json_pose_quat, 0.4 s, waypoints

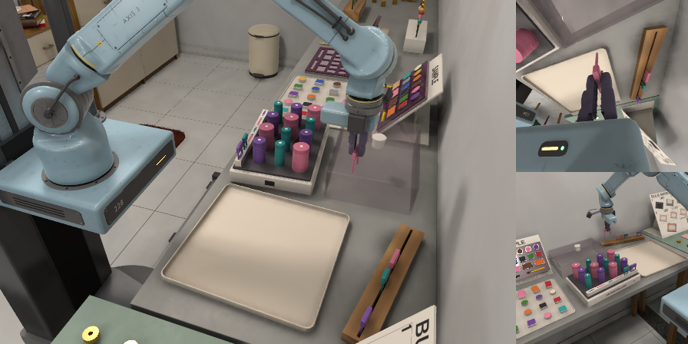R 657 136 171, 6 -2 -100, 99 -14 6, 7. Camera 692 -574 633, -26 75 -61, 94 33 0
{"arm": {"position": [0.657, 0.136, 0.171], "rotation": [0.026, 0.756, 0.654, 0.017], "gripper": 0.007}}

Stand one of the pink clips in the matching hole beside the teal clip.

{"arm": {"position": [0.518, 0.199, 0.178], "rotation": [0.013, 0.721, 0.693, 0.007], "gripper": 0.000}}
